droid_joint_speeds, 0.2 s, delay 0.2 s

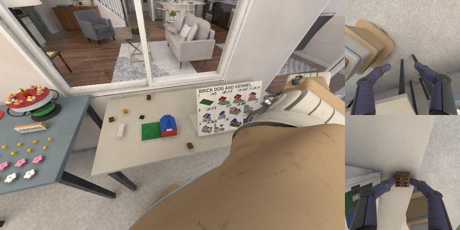R joints 19 83 -134 41 33 37 -42, 1 -764 23, 0 0 -100, -93 36 0, 29, tips 0 -23 146, 0 23 147. L joints 98 58 -115 129 -73 -8 22, 277 341 133, 0 0 -100, 73 68 0, 51, tips 0 34 146, 0 -33 146. Torso joints 497. Base. Head -42 48. Camera 78 -55 644, 49 -45 -75, -67 -74 0

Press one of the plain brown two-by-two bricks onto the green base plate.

[0.00, 0.00, 0.00, 0.00, 0.00, 0.00, 0.00, 0.92, 0.000, 0.088, -0.054, 0.000, -0.116, -0.089, 0.00, 0.00, 0.00, 0.00, 0.00, 0.00, 0.00, 0.59, 0.000, 0.000, 0.000, 0.000, 0.000, 0.000, 0.000, 0.000, 0.000, 0.00, 0.00, 0.00]
